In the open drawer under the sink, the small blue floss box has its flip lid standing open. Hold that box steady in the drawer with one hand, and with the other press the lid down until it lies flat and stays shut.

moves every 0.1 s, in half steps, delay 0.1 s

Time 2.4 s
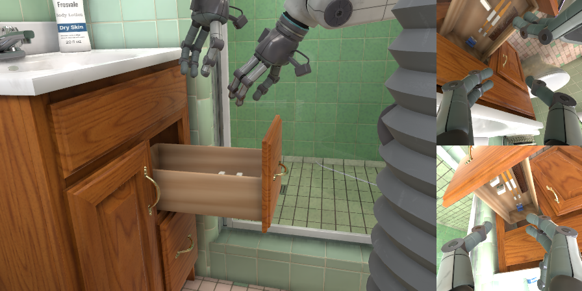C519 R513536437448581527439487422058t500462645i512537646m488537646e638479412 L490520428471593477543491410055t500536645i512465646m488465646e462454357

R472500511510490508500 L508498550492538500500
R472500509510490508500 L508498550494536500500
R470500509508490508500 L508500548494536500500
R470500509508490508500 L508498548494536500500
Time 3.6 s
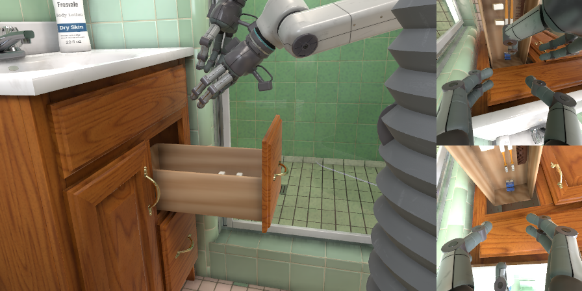C519 R492537444431567527459495409058t500462645i512537646m488537646e626478411 L493522461458590489467474410055t500536645i512465646m488465646e485446377

R474496505504492504500 L503502532496528498500
L502498512
L500496500
hold
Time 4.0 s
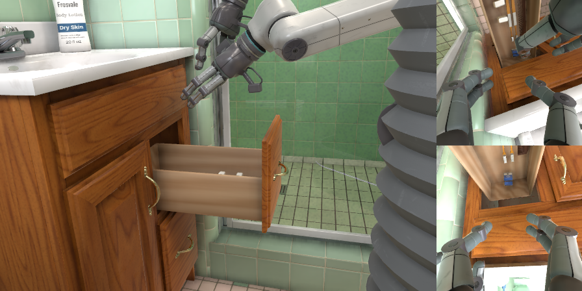C519 R487537445428564526464496407058t500462645i512537646m488537646e621477411 L493523467458591493452472417055t500536645i512465646m488465646e493445380

hold
R500498500
hold
L502494494
hold
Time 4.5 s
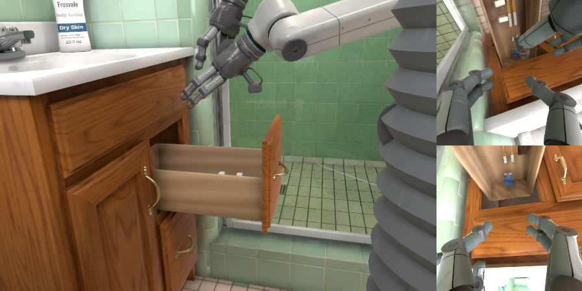C519 R487537445428564526464496407058t500462645i512537646m488537646e621477411 L493523467458591493452472417055t500536645i512465646m488465646e492445380

hold
hold
R502498498 L502498496
R502508498e496512500 L502510496e510530500
R502526496e496532502 L502526496498500500500e508562498
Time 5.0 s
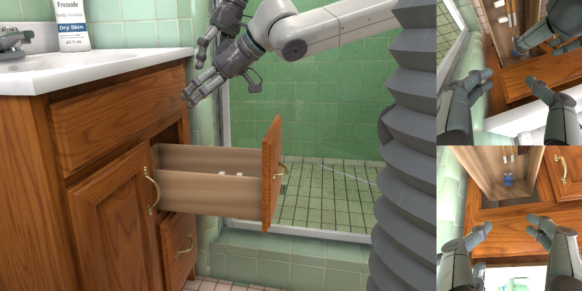C519 R487537445428564526464496407058t500462645i512537646m488537646e621477411 L494523467458591493452472417055t500536645i512465646m488465646e492445380

R502544496e498554506 L502546494e500586500
R500552498498500500500e500564508 L500554498e494592502
R500554498e498568506 L498554498500500500500e494590502
R500544498e500564508 L500546496e492582504
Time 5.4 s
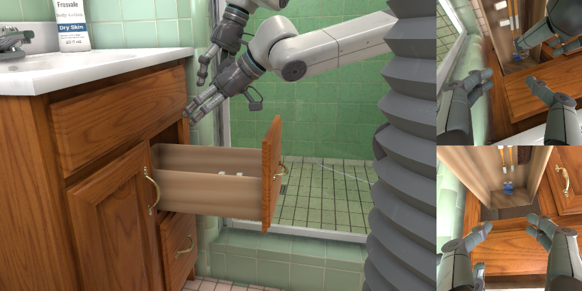C519 R488548444428565525464495407058t500462645i512537646m488537646e621487412 L494535466458591492452471417055t500536645i512465646m488465646e491462379

R502534498e502560512 L500534498e488572506
R502532498e500558514 L502532498e490572506
R500538498e500560512 L502536498e492574506
R500534500e500562512 L500534498e492576508
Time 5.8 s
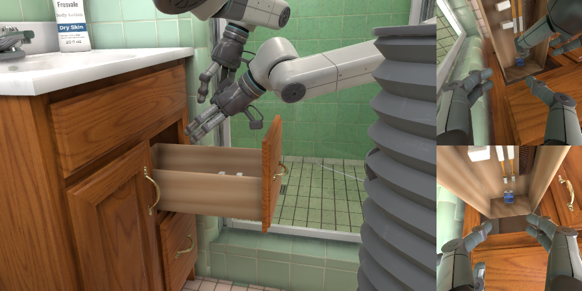C519 R488559444428565525464495407058t500462645i512537646m488537646e623505414 L494546466459591492452471417055t500536645i512465646m488465646e487484379

R500532500e500562512 L500532500e494576508
R500530500502500500500e500564512 L500530500e496578508
R500526500e500566514 L500526498e496582508
R498510502e501558516 L500510500502500502500e496574508
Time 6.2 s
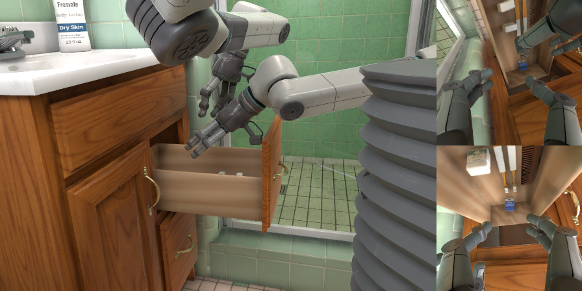C519 R488567444428565525464496407058t500462645i512537646m488537646e624519417 L494553466459591492452471417055t500536645i512465646m488465646e484501380

R498496502502500502500e498532510 L500494500e506544506
R500490500e498508502 L500488498e512514504
hold
L502502496
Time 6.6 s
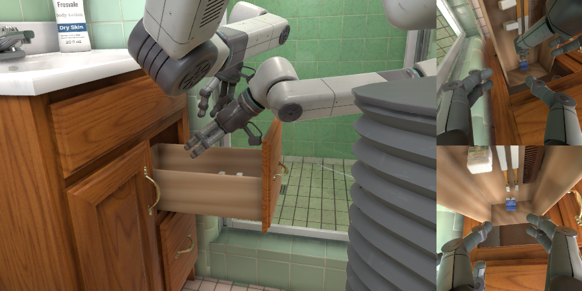C519 R487565445428564526464497407058t500462645i512537646m488537646e624523419 L494551466458591494452472417055t500536645i512465646m488465646e484507380

hold
hold
Le484482509
Le464460515
